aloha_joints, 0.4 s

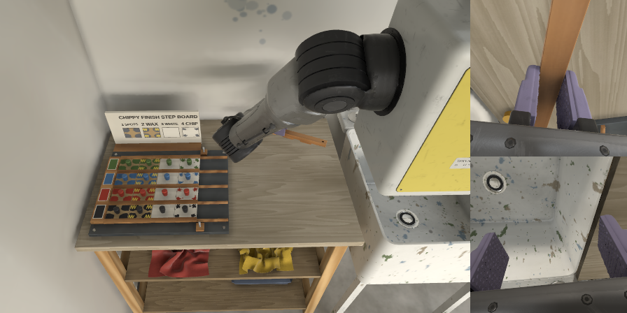R joints -18 23 -20 140 23 -109 22, 222 -186 1028, -2 14 -99, -24 96 14, 94. L joints 26 25 -45 80 35 -84 101, 488 205 903, 0 0 -100, -92 40 0, 21. Torso joints 581. Base. Camera -408 394 1743, 67 -2 -74, -2 -100 0
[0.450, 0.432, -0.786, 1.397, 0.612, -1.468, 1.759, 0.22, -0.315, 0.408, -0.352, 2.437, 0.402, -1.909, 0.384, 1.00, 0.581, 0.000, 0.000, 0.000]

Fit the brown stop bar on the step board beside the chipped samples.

[0.354, 0.623, -0.806, 1.579, 0.688, -1.420, 1.509, 0.11, -0.315, 0.408, -0.353, 2.437, 0.401, -1.909, 0.384, 1.00, 0.581, 0.000, 0.000, 0.000]
